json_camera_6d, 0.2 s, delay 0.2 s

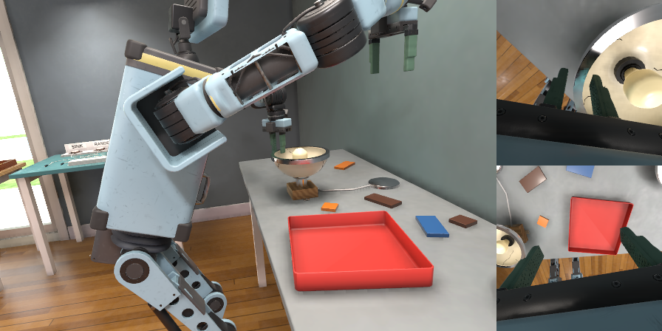R 343 -237 744, 10 96 26, 25 23 -94, 110. L 119 -63 1216, 10 96 26, 70 12 -70, 32. Base. Camera 438, -10 -96 -26
{"right": {"position": [0.343, -0.237, 0.744], "rotation": [0.965, -0.156, 0.213, 0.245, 0.231, -0.942], "gripper": 0.110}, "left": {"position": [0.119, -0.063, 1.216], "rotation": [0.706, -0.248, 0.663, 0.701, 0.118, -0.703], "gripper": 0.032}, "base": [0.000, 0.000, 0.000]}

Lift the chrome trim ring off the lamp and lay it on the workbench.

{"right": {"position": [0.343, -0.236, 0.745], "rotation": [0.965, -0.156, 0.213, 0.245, 0.231, -0.942], "gripper": 0.110}, "left": {"position": [0.119, -0.063, 1.216], "rotation": [0.706, -0.248, 0.663, 0.702, 0.118, -0.703], "gripper": 0.009}, "base": [0.000, 0.000, 0.000]}
